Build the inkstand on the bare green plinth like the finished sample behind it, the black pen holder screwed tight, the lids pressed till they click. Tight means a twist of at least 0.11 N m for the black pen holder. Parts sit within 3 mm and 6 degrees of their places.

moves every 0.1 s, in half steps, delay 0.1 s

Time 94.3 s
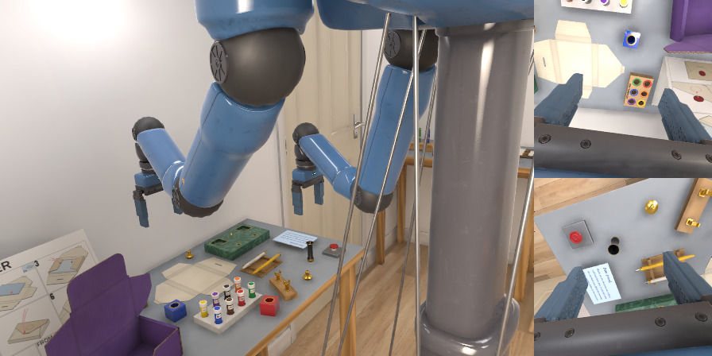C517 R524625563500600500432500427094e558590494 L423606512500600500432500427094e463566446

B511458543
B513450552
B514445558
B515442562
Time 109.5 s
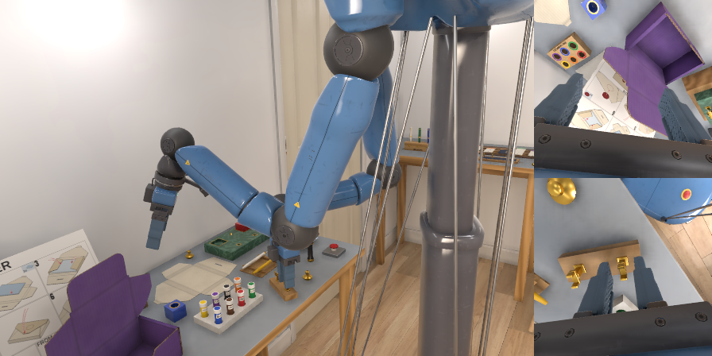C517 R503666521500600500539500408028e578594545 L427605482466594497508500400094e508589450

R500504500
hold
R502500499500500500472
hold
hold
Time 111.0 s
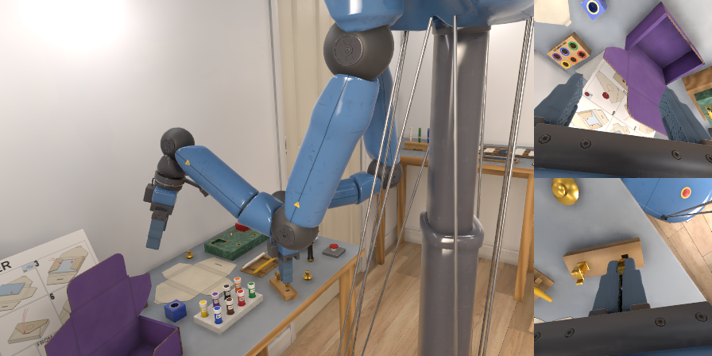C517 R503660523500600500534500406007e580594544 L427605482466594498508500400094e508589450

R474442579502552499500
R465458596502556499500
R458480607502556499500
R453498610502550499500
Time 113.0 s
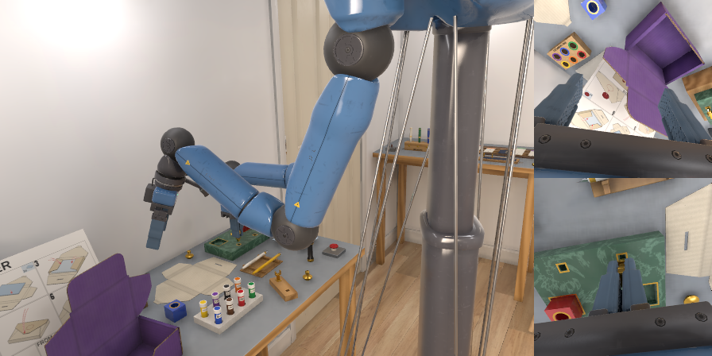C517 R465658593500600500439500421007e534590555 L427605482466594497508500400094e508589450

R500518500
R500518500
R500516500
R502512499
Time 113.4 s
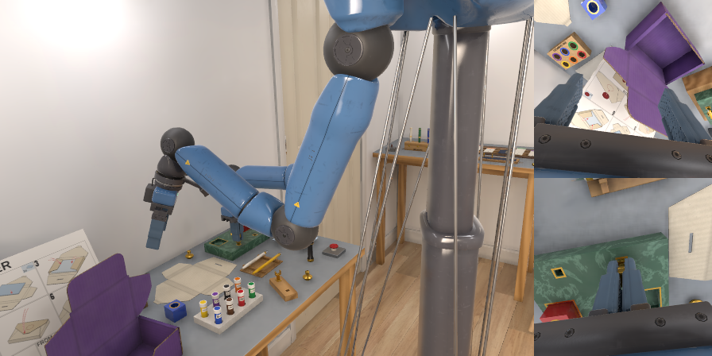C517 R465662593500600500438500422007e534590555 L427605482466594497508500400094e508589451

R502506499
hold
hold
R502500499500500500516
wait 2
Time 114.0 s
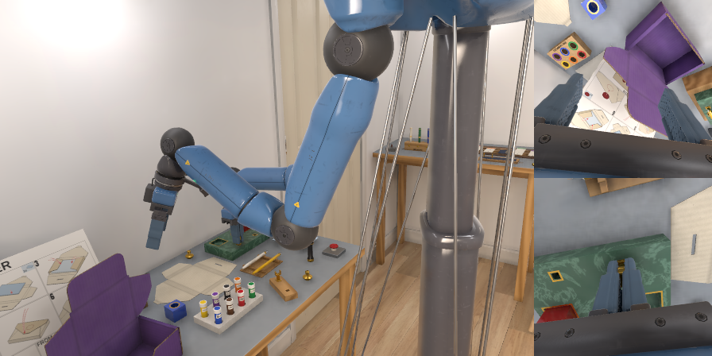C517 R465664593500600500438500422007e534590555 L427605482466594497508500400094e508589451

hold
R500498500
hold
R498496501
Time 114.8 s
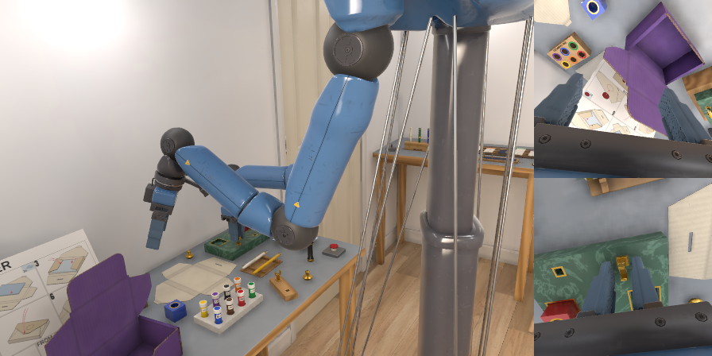C517 R465659593500600500438500421023e535590554 L427605482466594497508500400094e508589450

R527466452500476500500
R544480425499460498500
R552490406499450498500
R556496398500446500500
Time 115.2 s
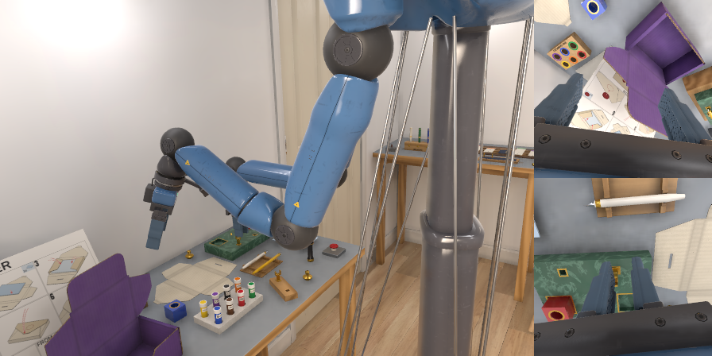C517 R470653583500600500454500411027e543593548 L427605482466594497508500400094e508589451

R559500396500446500500
R559502396500444500500
R558502397500444500500
R556502398499446498500
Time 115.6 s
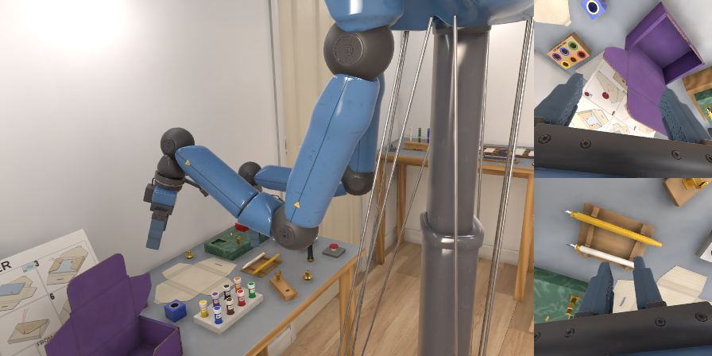C517 R483652560500600501494501400027e561596540 L427605482466594497508500400094e508589450

R554506405497450500500
R548512417497456500500
R532520443500470500500
R516524471500484500500
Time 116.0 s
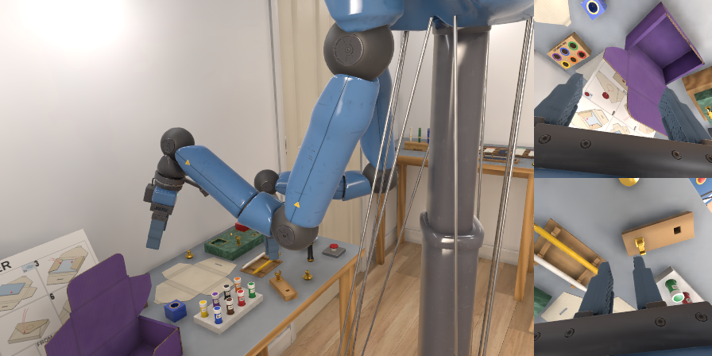C517 R495653539500600500532500405027e575595540 L427605482466594497508500400094e508589451

R504516489497494500500
hold
R499500498
R500500497500500500500
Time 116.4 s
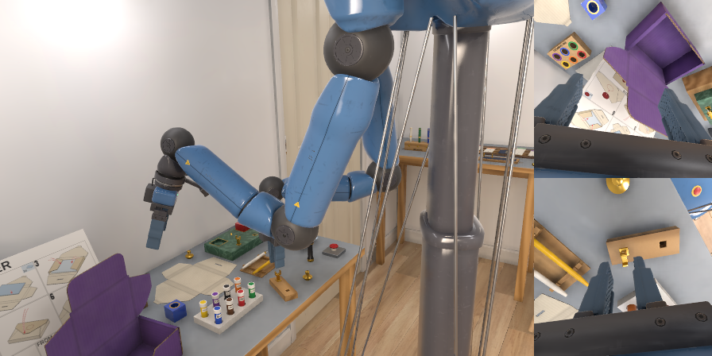C517 R497657535500600500539500408027e577594540 L427605482466594497508500400094e508589451

hold
R500502500
R500512500
R500522497
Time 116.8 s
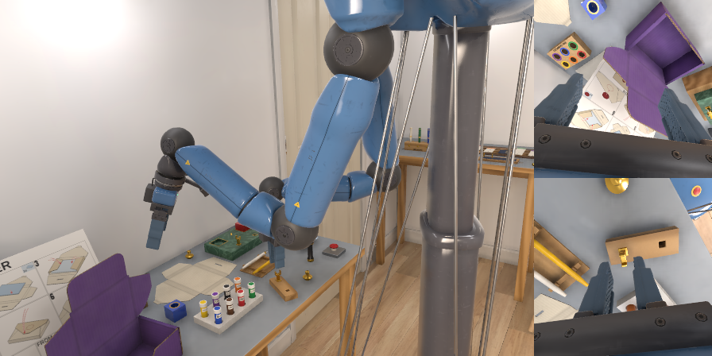C517 R497657535500600500539500408027e577594541 L427605482466594497508500400094e508589450

R500534497
R500540500
R500536500
R500526500
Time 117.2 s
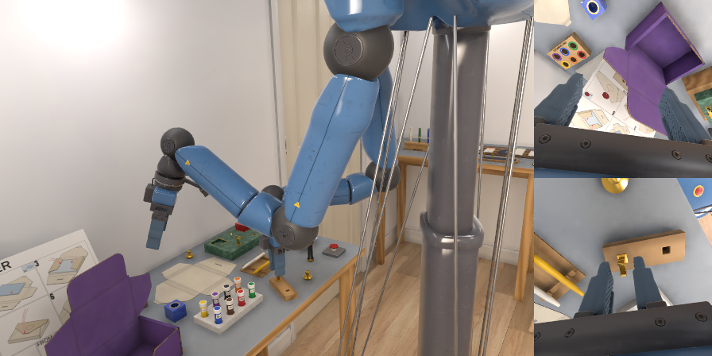C517 R497665535500600500539500408027e576594541 L427605482466594497508500400094e508589450

R502514499
hold
hold
R500498500500500500472
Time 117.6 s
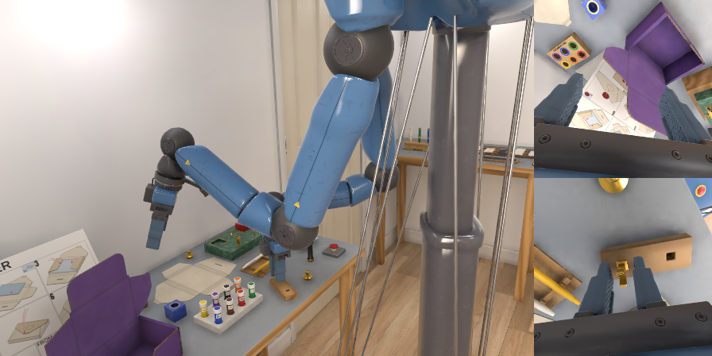C517 R498668535500600500539500408027e576594541 L427605482466594497508500400094e508589450

hold
hold
hold
hold
hold
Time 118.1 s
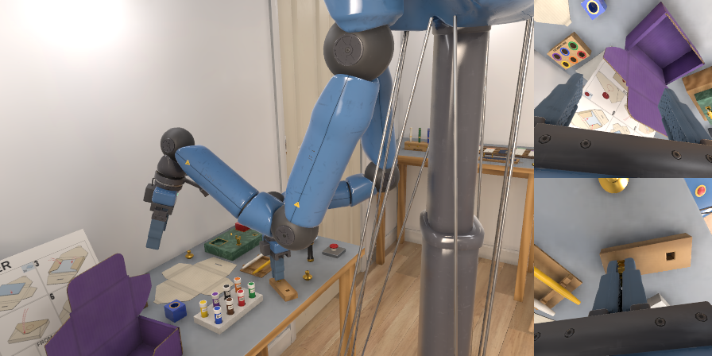C517 R497668535500600500539500408007e576594541 L427605482466594497508500400094e508589450

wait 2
R500484500
R500466503
R497462522500508500500
R492464546500518500500
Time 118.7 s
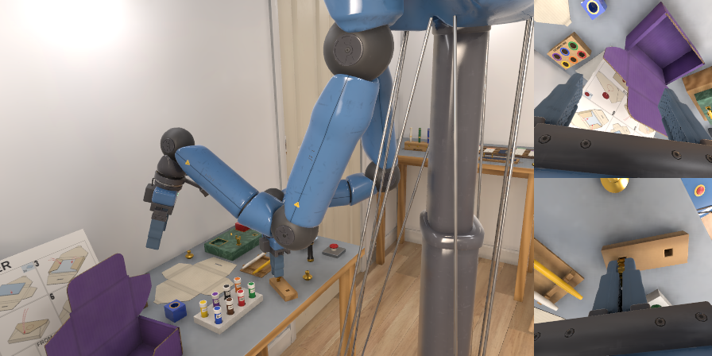C517 R497664535500600500539500408007e577594541 L427605482466594497508500400094e508589450

R483466578500528500500
R478468604502538499500
R474476619502548499500
R471486624502554499500
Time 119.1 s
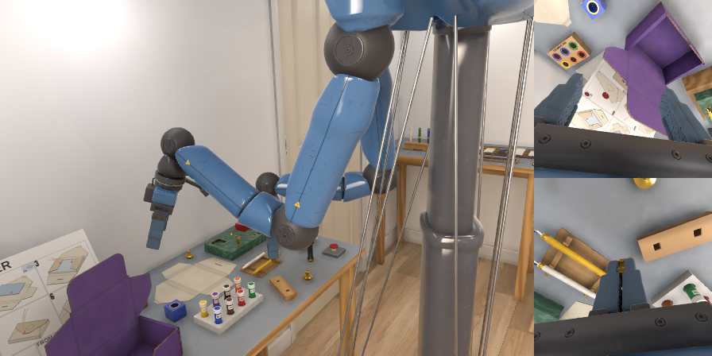C517 R494656551500600499519499402007e573595538 L427605482466594498508500400094e508589450

R466496625502560499500
R465502624503560500500
R466500625503556500500
R469496626502550499500
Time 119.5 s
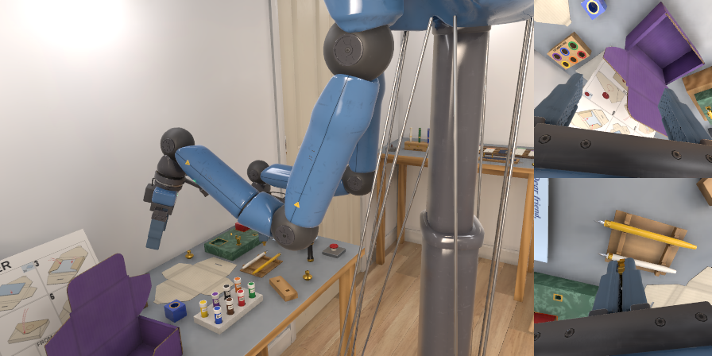C517 R487655578500600499475499403007e558595542 L427605482466594498508500400094e508589450

R470498623502546499500
R471502612502540499500
R480512577503526500500
R490518543501514502500
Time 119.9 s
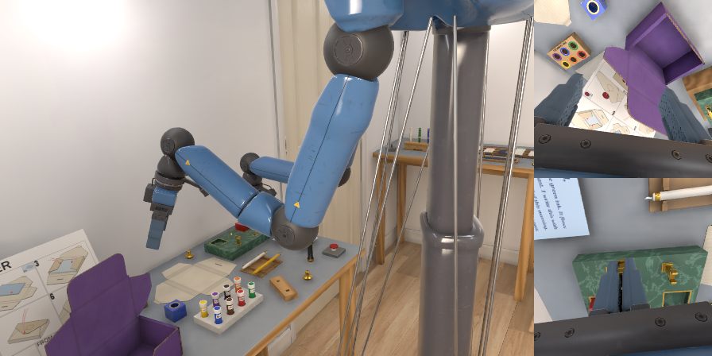C517 R480655607501600500442500419007e540591557 L427605482466594498508500400094e508589450

R496512515
R498504501
hold
R500498500
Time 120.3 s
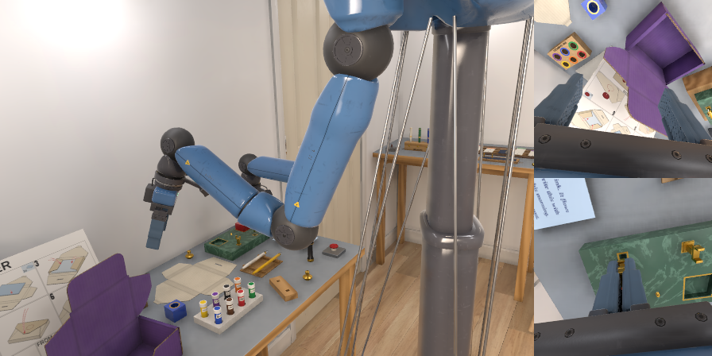C517 R479658611500600500438500421007e539591559 L427605482466594497508500400094e508589450

R500500500500502500500
R498510501
R500518500
R500518500
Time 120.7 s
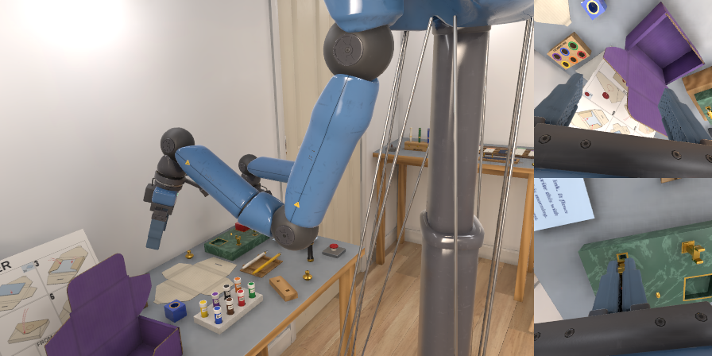C517 R479659611500600500438500422007e539591559 L427605482466594497508500400094e508589450

R499518498
R499516498
R502512499
hold
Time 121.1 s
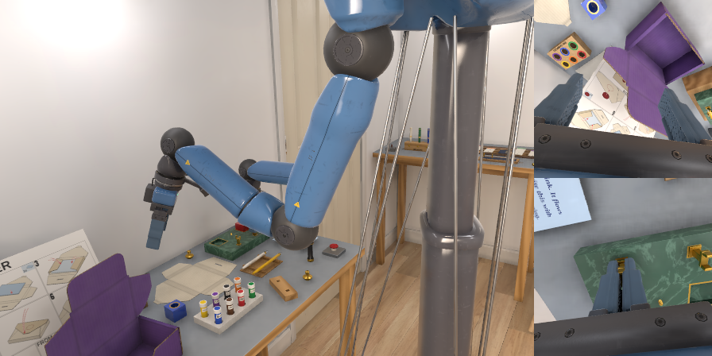C517 R479663611500600500438500422007e539590559 L427605482466594497508500400094e508589451

R500502500
hold
hold
R500500500500500500516
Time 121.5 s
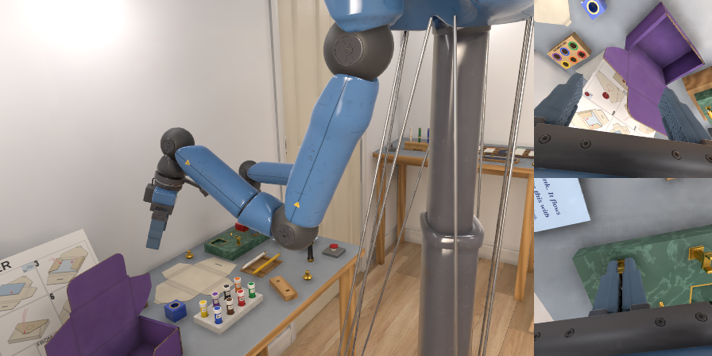C517 R479664611500600500438500422007e538590559 L427605482466594497508500400094e508589450

hold
hold
hold
hold
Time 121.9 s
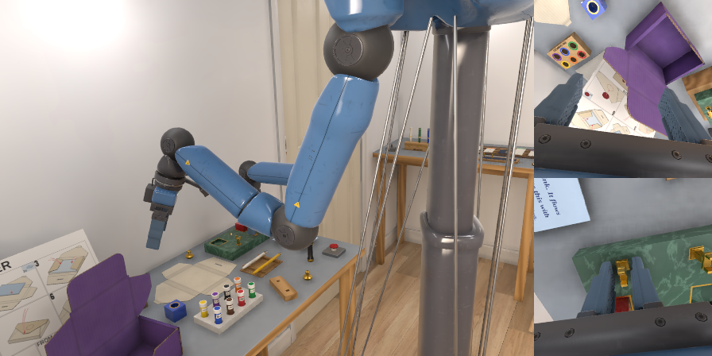C517 R479664611500600500438500422023e538590559 L427605482466594497508500400094e508589450

hold
R502488499
R502470499
R506456491500498500500
R513450478500494500500
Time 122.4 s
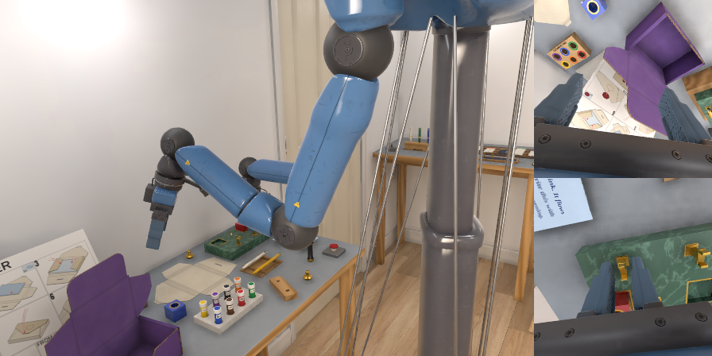C517 R479659610500600500438500422023e539591559 L427605482466594497508500400094e508589450

R530462450500486500510
R552482416500478500500
R566498395500472500500
R572506386499468498500
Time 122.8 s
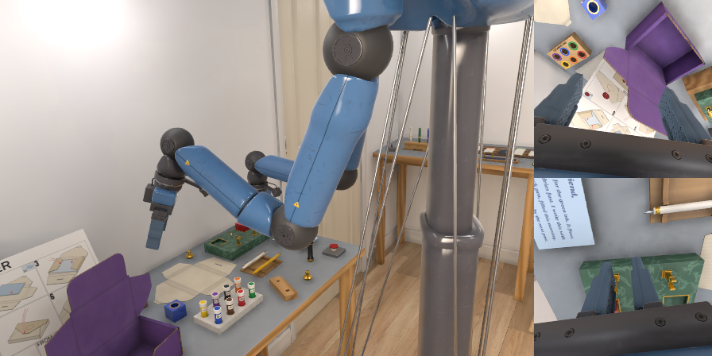C517 R487653597500600500448500414024e548594550 L427605482466594497508500400094e508589451

R571510384499466498500
R569512386500466500500
R568512387500466500500
R569510386499466498500
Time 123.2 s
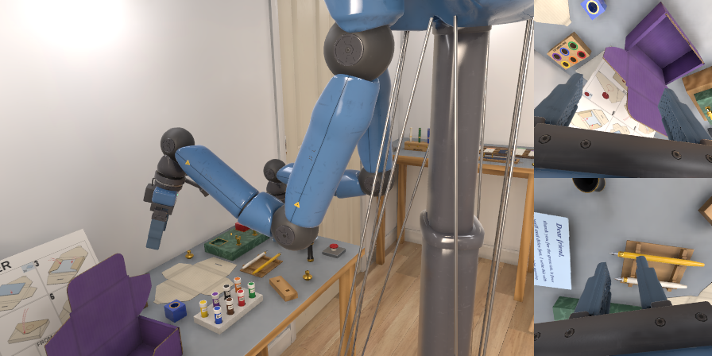C517 R503655571500600501472501404033e570595535 L427605482466594497508500400094e508589450

R568510387497468500500
R566512391498470501500
R554518412498476501500
R535526446497484500500
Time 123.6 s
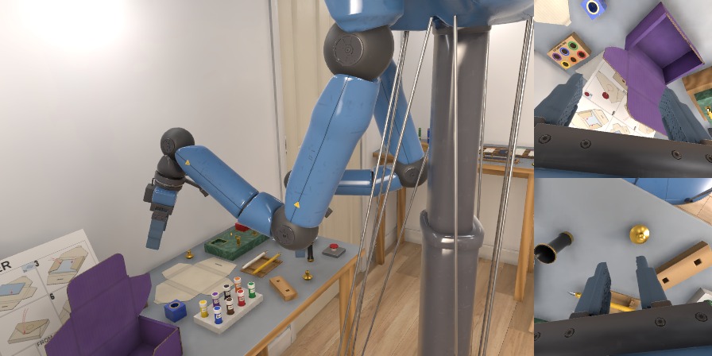C517 R517657547500600501496501400033e594590533 L427605482466594498508500400094e508589450

R515524474499492498500
R503512490
hold
hold
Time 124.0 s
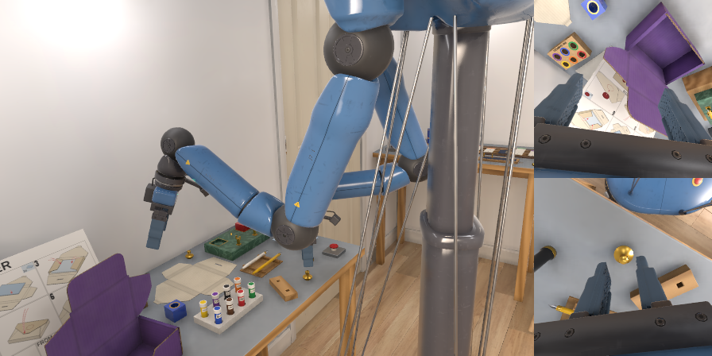C517 R521661542500600501501501400033e599588538 L427605482466594497508500400094e508589451

hold
R499520498498498501500
R497540500
R496544501
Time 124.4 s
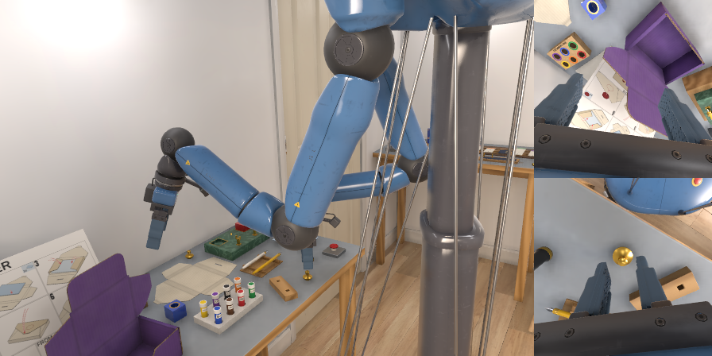C517 R520665542500600500502500400033e598588537 L427605482466594498508500400094e508589450

R497540500
R500526500
hold
hold
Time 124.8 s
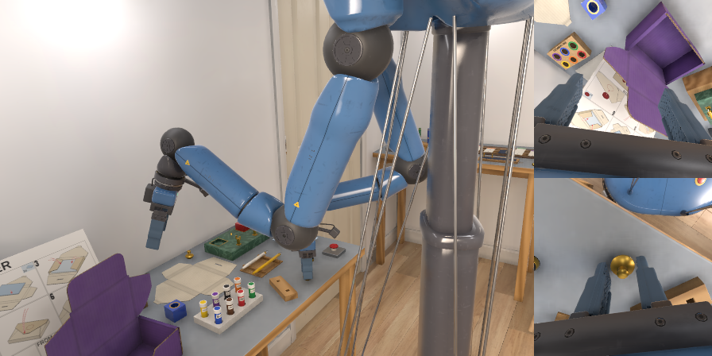C517 R520671542500600500502500400033e596589537 L427605482466594497508500400094e508589450

R502498499498500501466
hold
R500500500500500500500
hold
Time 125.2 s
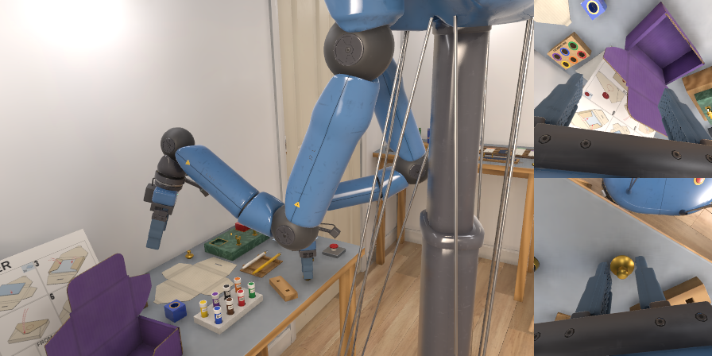C517 R520671542499600499502499400024e597589537 L427605482466594497508500400094e508589450

hold
hold
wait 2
R498486501
R495472506500502500500
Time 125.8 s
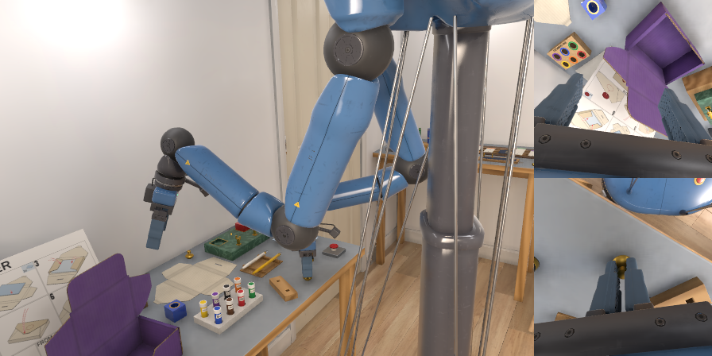C517 R520671542500600499502499400011e596589537 L427605482466594497508500400094e508589450

R482466523500506500500
R466466545500512500500
R448466567502518499500
R435466584502522499500
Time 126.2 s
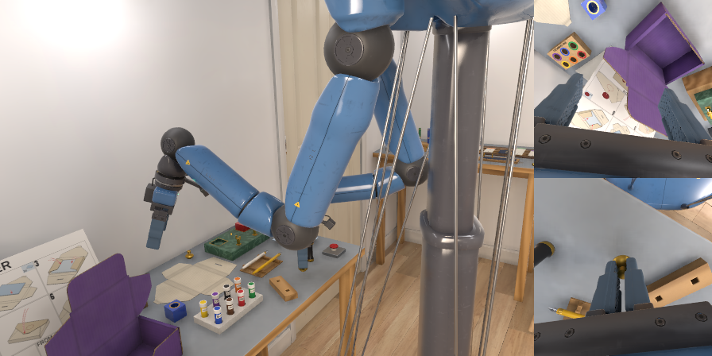C517 R516664547499600499497499400011e593590534 L427605482466594497508500400094e508589450

R432466593500524500500
R435466596500524500500
R439462598502522499500
R442460599502522499500
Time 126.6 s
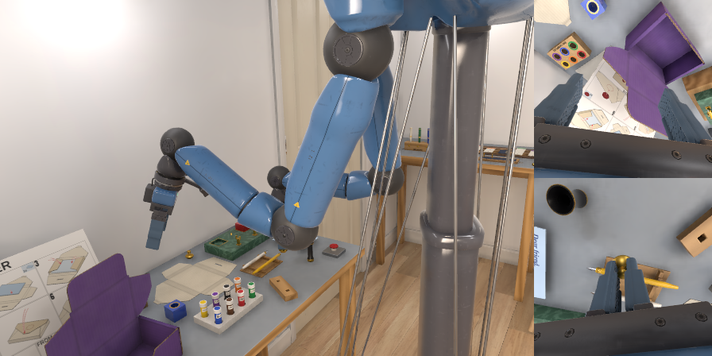C517 R501657567499600499479499402011e574595534 L427605482466594498508500400094e508589450

R444460599502522499500
R446464601503522500500
R444472602501522502500
R442482603500522500500
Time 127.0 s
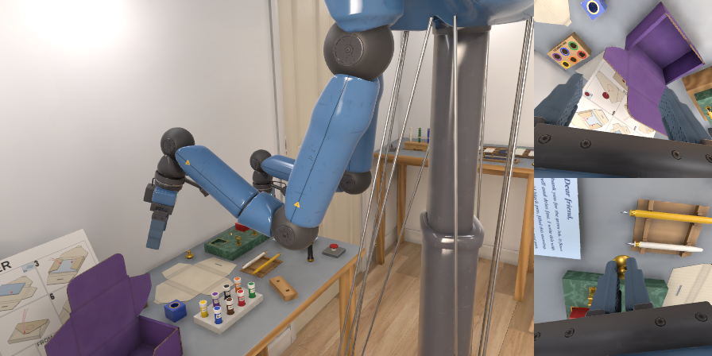C517 R489648589500600500463499407011e554595544 L427605482466594498508500400094e508589450

R441494604500522500500
R442506603503524500500
R444516599503522500500
R450524587501518502500
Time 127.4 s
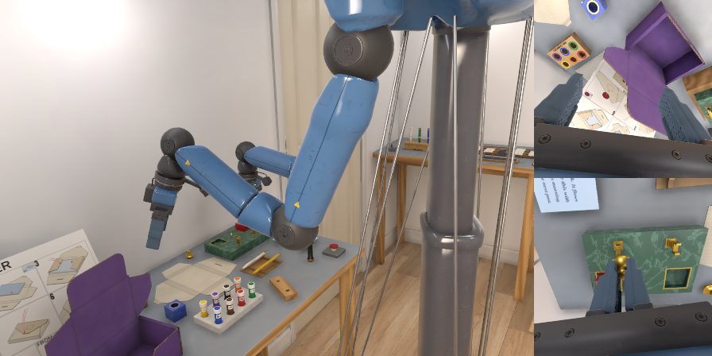C517 R476647613500600499447499415011e536589561 L427605482466594498508500400094e508589450

R466528558501514502500
R482526529
R493516508501502502500
hold
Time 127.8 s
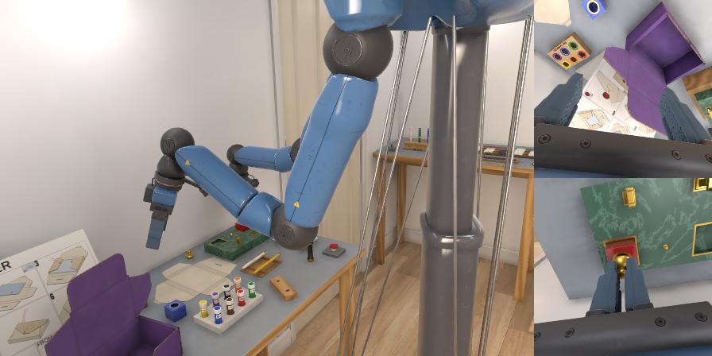C517 R468653627500600500439499421011e526581573 L427605483466594497508500400094e508589450

hold
hold
R500510500
R500520503502500499500
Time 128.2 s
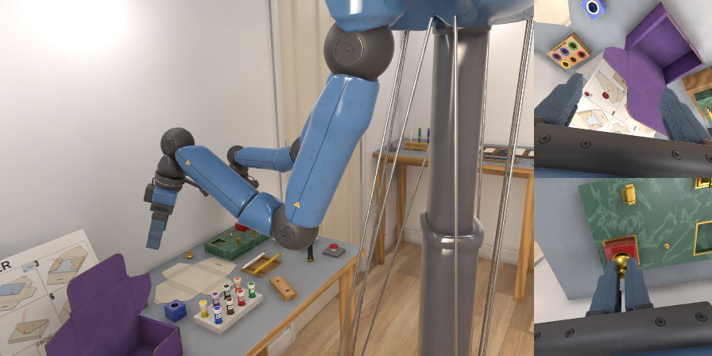C517 R467653626499600500438499421011e526581573 L427605482466594498508500400094e508589450

R500524503
R500524500
R500524500
R502526499
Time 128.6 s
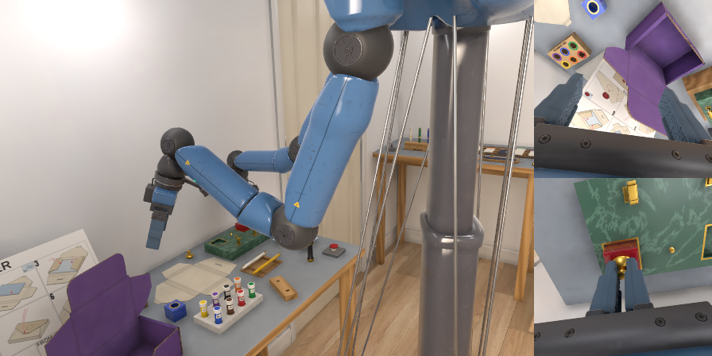C517 R467658627500600500438500421011e524580574 L427605482466594497508500400094e508589451

R502532499
R502540499
hold
hold
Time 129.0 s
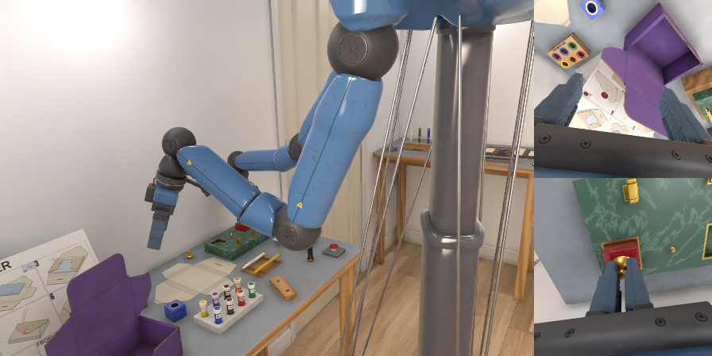C517 R467658627499600502438500421011e523579575 L428605481466594498508501400094e508589450

R502526499
R502514499
R500500497
R500488497
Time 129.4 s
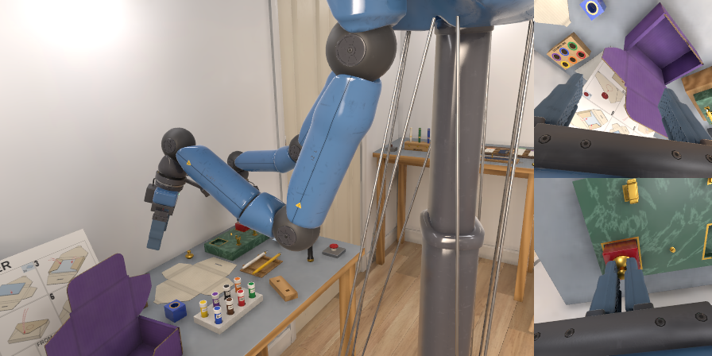C517 R467658627499600501438500421011e524580574 L427605482466594498508500400094e508589450

R500486497
R502488499
hold
hold
